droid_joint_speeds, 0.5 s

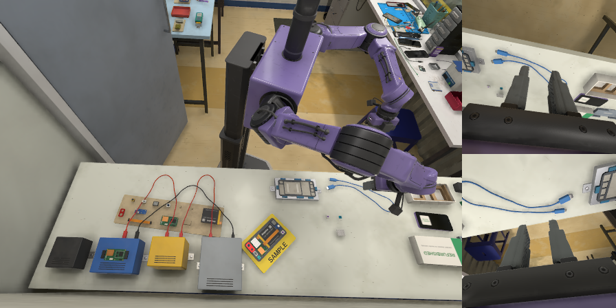R joints 137 29 23 101 -10 -59 -75, 491 -183 171, -10 28 -95, -94 -35 0, 31. L joints 89 37 89 111 -68 -85 32, 463 24 177, 11 -28 -95, 92 39 0, 31. Torso joints 791. Base. Camera 110 -705 931, -17 49 -86, 92 40 4

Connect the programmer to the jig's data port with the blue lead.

[-0.12, 0.01, 0.16, -0.02, -0.10, -0.25, -0.43, 0.67, -0.11, -0.03, 0.10, -0.15, 0.23, -0.12, -0.81, 0.67, -0.007, 0.000, 0.000, 0.000]
